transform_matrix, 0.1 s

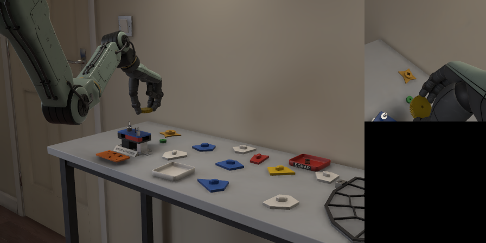R 686 265 145, 4 0 -100, 100 1 4, 40, tips 20 25 148, 31 85 150, 8 84 149, -14 51 67. Camera -401 -961 499, 70 68 -24, 69 -72 -1
matrix: -0.008 0.999 0.043 0.686 1.000 0.008 -0.001 0.265 -0.001 0.043 -0.999 0.145; gripper: 0.040; thumb: 0.020 0.025 0.148; index: 0.031 0.085 0.150; middle: 0.008 0.084 0.149; ring: -0.014 0.051 0.067

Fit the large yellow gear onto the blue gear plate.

matrix: -0.017 0.999 0.034 0.648 1.000 0.017 0.000 0.264 0.000 0.034 -0.999 0.133; gripper: 0.026; thumb: 0.020 0.036 0.147; index: 0.030 0.079 0.149; middle: 0.008 0.080 0.148
